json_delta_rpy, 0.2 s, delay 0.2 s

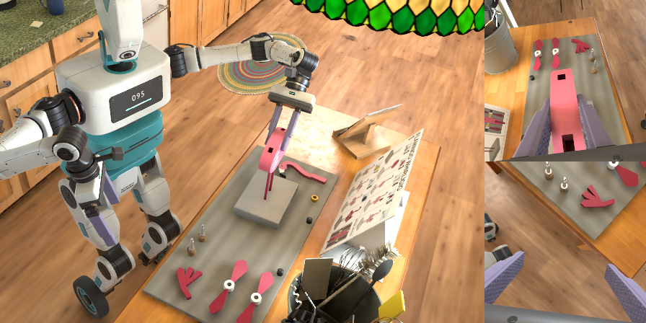R 444 -325 198, 17 20 -97, 76 -65 0, 128. L 574 159 257, 23 -67 -71, -95 -32 -1, 36. Base. Camera 1179 -774 1148, -46 60 -66, 74 67 9

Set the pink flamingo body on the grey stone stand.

{"left": {"position": {"x": -0.1, "y": 0.1, "z": -1.0}, "grip": 0.45}}
